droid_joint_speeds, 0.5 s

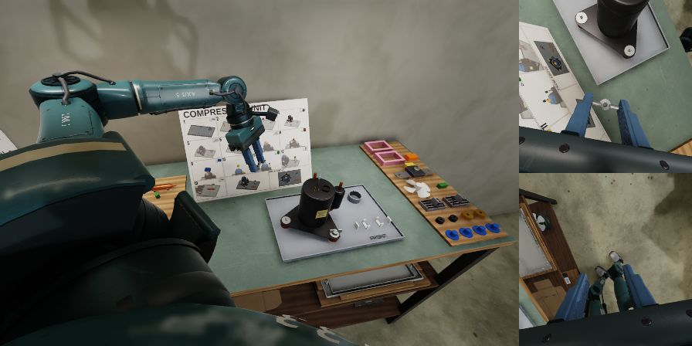R joints 114 75 -99 119 -77 100 80, 366 -329 278, -1 0 -100, -57 -82 1, 48. L joints 112 88 -118 100 -73 74 -61, 401 428 169, 12 -31 -94, -94 -34 0, 35. Torso joints 480. Base. Head 48 41. Camera 85 63 556, 50 56 -66, 75 -67 0

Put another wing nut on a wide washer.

[0.00, 0.00, 0.00, 0.00, 0.00, 0.00, 0.00, 0.57, -0.16, -0.56, 0.06, -0.37, 0.27, 0.08, -0.61, 1.00, 0.000, 0.000, 0.000, 0.000, 0.00, 0.00]
